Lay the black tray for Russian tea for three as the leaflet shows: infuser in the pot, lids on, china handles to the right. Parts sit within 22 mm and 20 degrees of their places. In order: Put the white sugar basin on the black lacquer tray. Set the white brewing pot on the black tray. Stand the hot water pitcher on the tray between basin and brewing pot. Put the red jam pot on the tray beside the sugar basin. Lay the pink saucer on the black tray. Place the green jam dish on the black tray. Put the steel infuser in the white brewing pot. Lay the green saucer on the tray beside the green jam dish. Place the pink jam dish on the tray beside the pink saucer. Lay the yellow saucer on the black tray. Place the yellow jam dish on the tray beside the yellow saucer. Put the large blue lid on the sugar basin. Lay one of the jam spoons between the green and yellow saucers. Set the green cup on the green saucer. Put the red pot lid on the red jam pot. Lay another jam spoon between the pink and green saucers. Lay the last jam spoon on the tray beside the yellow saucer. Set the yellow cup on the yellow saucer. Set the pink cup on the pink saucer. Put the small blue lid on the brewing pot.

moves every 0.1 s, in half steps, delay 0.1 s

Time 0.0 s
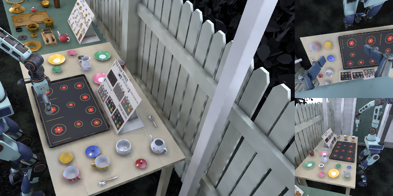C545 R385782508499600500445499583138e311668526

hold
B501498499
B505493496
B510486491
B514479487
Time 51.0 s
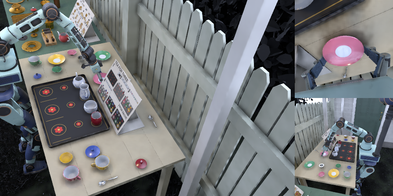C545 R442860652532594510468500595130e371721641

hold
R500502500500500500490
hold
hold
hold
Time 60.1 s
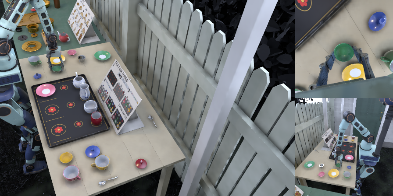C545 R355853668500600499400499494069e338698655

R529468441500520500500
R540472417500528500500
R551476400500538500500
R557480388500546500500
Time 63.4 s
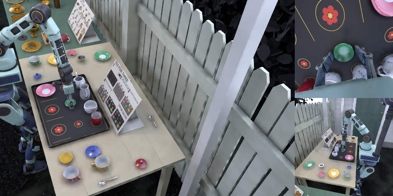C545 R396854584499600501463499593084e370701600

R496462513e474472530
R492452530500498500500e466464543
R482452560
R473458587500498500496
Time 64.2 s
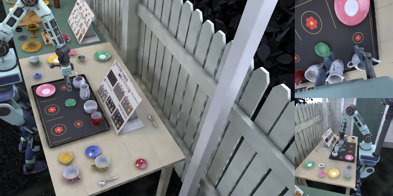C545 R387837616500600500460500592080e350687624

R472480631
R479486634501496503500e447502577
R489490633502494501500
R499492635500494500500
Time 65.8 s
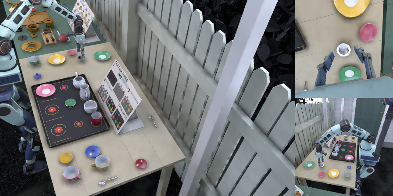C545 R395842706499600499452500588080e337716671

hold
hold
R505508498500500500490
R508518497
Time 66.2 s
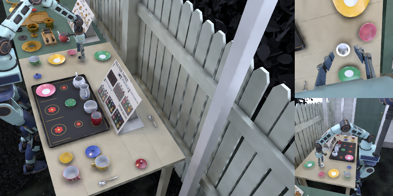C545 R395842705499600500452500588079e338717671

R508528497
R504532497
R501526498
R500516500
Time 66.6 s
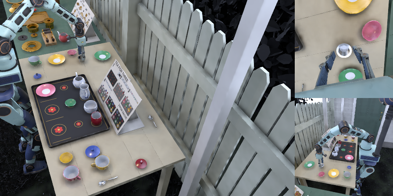C545 R396848705499600499452500588070e340720671

hold
hold
R500500500500500500483
hold
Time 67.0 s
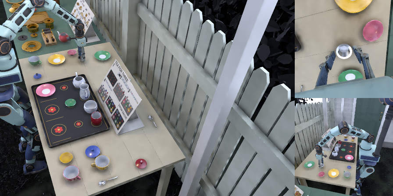C545 R396849705499600499452500588070e340721672

hold
hold
hold
R500500500501500498491
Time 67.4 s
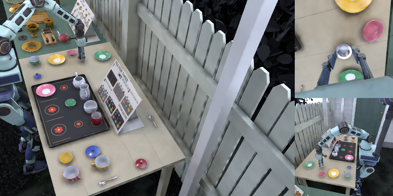C545 R396849705499600499452500588058e340721672

hold
hold
R500492500
R501480498
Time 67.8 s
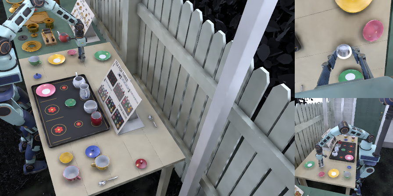C545 R396848705500600500452500588057e340720671

R502464487499502502500
R502452472499508502500
R505448444500514500500
R508450419498520499500
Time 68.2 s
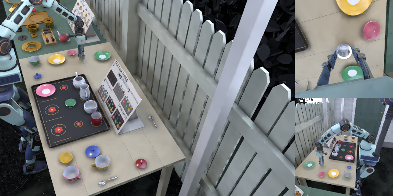C545 R397839699500600500457500590057e338712667

R511452401499528502500e492446463
R511454390499532502500
R512458384497536501500
R511462381497538501500
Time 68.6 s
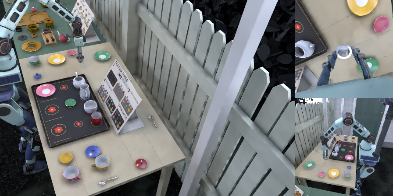C545 R399829676500600500479500598057e337700658

R512468379497538501500
R512476379499536502500
R511486381499532502500
R511492390497528501500e516486468
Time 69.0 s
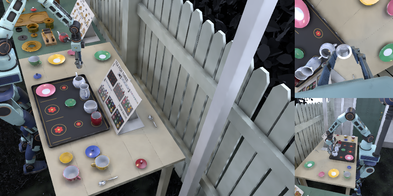C545 R401824653500600500503500600057e338693650

R510498407498522499500e514492476
R507500426498516499500
R506502447498510499500
R503502470500506500500
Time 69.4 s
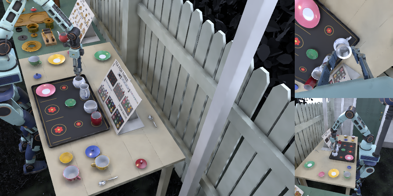C545 R403824633500600500518500598057e342691642

R500502487
hold
hold
hold
R499512502
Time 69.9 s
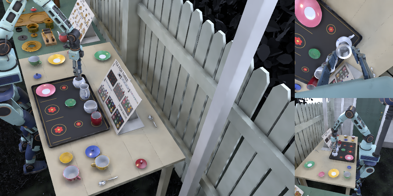C545 R403824632500600500520500598057e343691641

R498526504
R499544502498500499500
R500554500
R500552500
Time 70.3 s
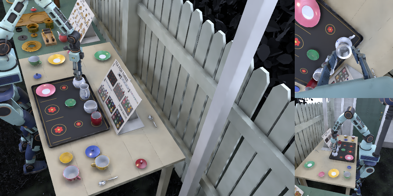C545 R403829632500600499520501598057e346693643

R500542500
R500528500
R499518502500500500515
hold
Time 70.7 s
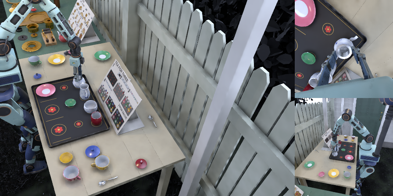C545 R403839632500600499519501598057e351698644

R500502500
hold
hold
hold
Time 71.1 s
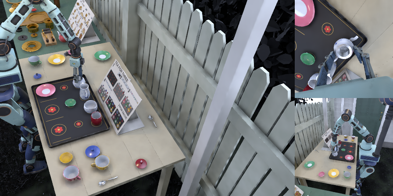C545 R403840632500600499519501598073e352699644

R500490500
R499480502
R502474510
R507474521501498498500
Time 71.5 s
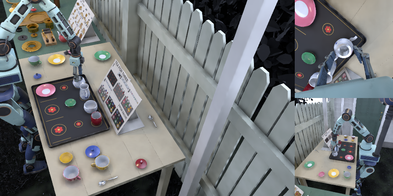C545 R403836633500600499519501598073e350697644

R517480544501494498500
R522488564499488497540
R530494588498482495540e483520543
R536498604500478491540e484526548
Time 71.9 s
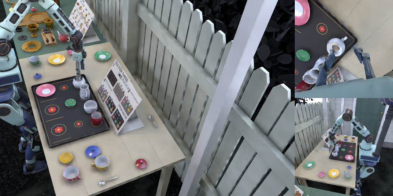C545 R407833643502600499513501599078e347697647

R540502615501474489540
R540504615501470489540
R541510618502468487528
R542516618503466486500
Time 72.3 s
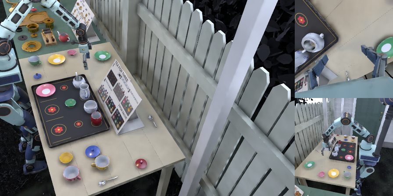C545 R415834668509600500492501600131e345704657

R541522618504466487500
R542526616506466487500
R541530613506468487500
R541534613505468489500
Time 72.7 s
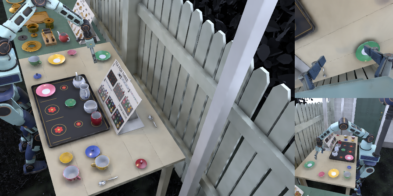C545 R425839696518598506465501594138e347719666

R539538608507472490500
R537540598507476490500
R530536581506482492500
R524528565505486494500
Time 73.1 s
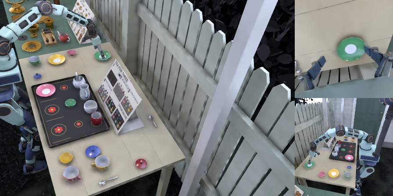C545 R432848717521597512448501586138e352736670

R519518543504492495500
R512512526504496497500
hold
R501502503
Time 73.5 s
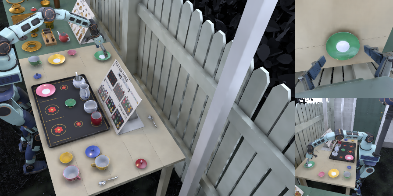C545 R435851724523596514445501583138e354743670

hold
hold
R504512500
R507524499500498500500
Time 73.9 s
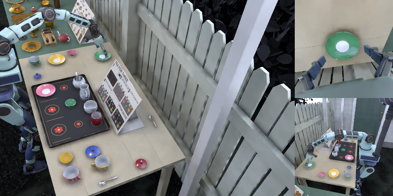C545 R435851724523596515445500583138e354743670

R505538498
R503542499
R500534500
R500520500
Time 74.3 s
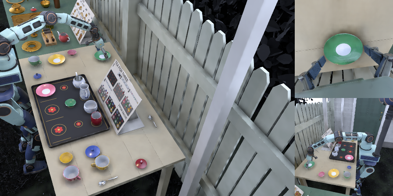C545 R436859724523596515444500583138e357750670

R500508500
hold
hold
R500500500500500500487
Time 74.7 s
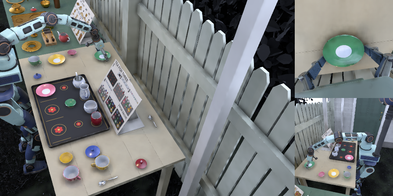C545 R436860724523596515444500583138e357751670

hold
hold
hold
R500502500500500500492
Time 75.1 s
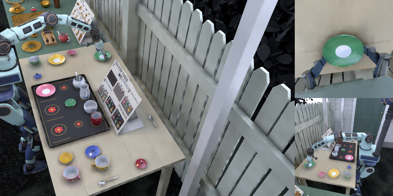C545 R436860724523596515444500583130e357751670

hold
hold
hold
R498490499e493492505
R497476496
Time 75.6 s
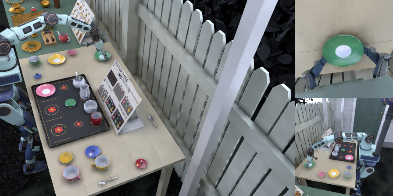C545 R436860724523596515444501583129e357751670

R494454484
R486438464500496500500
R473430436500494500500
R460432409499494502500
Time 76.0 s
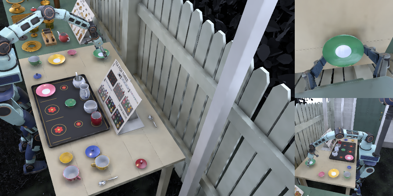C545 R434850719523596516442500582129e354740670

R452440392499492502500
R450446387497490501500
R451454385496490503500
R450458382498490504500
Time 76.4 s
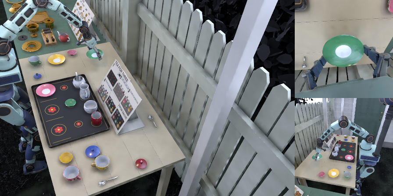C545 R423837696523596518437501578129e351712659

R450466378499488502500
R450472378499488502500
R450480378498488504500
R449488375498488504500e498454408
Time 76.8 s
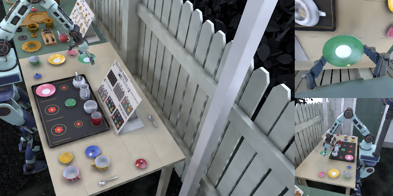C545 R412830670521596519431500572129e350694639

R449496375499488502500e499462402
R448498373497488501500e501468392
R448502374499488502500e500476386
R449506377499488502500
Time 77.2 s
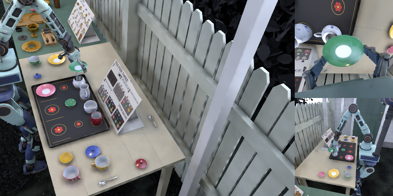C545 R399829639518596521423501564129e350684610

R449514380499490502500
R449520380499490502500
R450530378500490500500
R450536378500490500500
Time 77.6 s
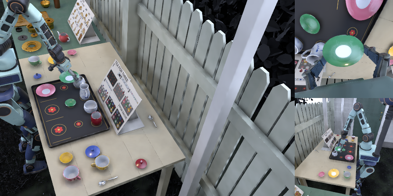C545 R389832617516596522419500558129e349683591

R448542379499490502500
R449546382499490502500
R450550384497492501500
R452548388497494501500
